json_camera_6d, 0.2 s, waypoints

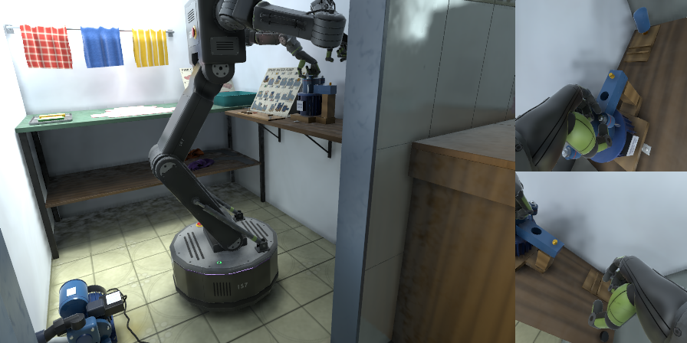R 322 -440 1258, 4 95 32, 87 -19 46, 23, tips 17 21 106, 17 73 107, 6 44 74, -10 40 66, -21 39 60. L 248 -449 1512, 3 95 32, -99 -2 14, 10, tips 18 -29 106, 18 -65 108, 6 -44 74, -10 -40 66, -21 -39 59. Base. Camera 1027, -3 -95 -32
{"right": {"position": [0.322, -0.440, 1.258], "rotation": [-0.499, -0.257, 0.828, 0.866, -0.187, 0.464], "gripper": 0.023, "thumb": [0.017, 0.021, 0.106], "index": [0.017, 0.073, 0.107], "middle": [0.006, 0.044, 0.074], "ring": [-0.010, 0.040, 0.066], "little": [-0.021, 0.039, 0.060]}, "left": {"position": [0.248, -0.449, 1.512], "rotation": [-0.142, 0.322, -0.936, -0.990, -0.019, 0.143], "gripper": 0.010, "thumb": [0.018, -0.029, 0.106], "index": [0.018, -0.065, 0.108], "middle": [0.006, -0.044, 0.074], "ring": [-0.010, -0.040, 0.066], "little": [-0.021, -0.039, 0.059]}, "base": [0.000, 0.000, 0.000]}

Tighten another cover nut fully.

{"right": {"position": [0.322, -0.440, 1.258], "rotation": [-0.499, -0.257, 0.828, 0.866, -0.187, 0.464], "gripper": 0.024, "thumb": [0.017, 0.020, 0.106], "index": [0.017, 0.074, 0.108], "middle": [0.006, 0.044, 0.074], "ring": [-0.010, 0.040, 0.066], "little": [-0.021, 0.039, 0.060]}, "left": {"position": [0.248, -0.445, 1.513], "rotation": [-0.142, 0.323, -0.936, -0.989, -0.019, 0.143], "gripper": 0.006, "thumb": [0.018, -0.034, 0.106], "index": [0.019, -0.060, 0.108], "middle": [0.006, -0.043, 0.074], "ring": [-0.010, -0.040, 0.066], "little": [-0.021, -0.039, 0.059]}, "base": [0.000, 0.000, 0.000]}
